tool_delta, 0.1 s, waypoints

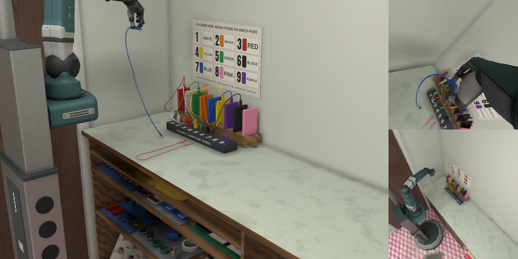R -245 246 2088, 4 100 3, 40 -4 91, 5, tips 18 33 106, 18 60 108, 6 45 63. Base. Camera 732, 0 32 95, 100 1 0

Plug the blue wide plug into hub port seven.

R501499473500500501495t501509496i502490495m500500500 B500500500
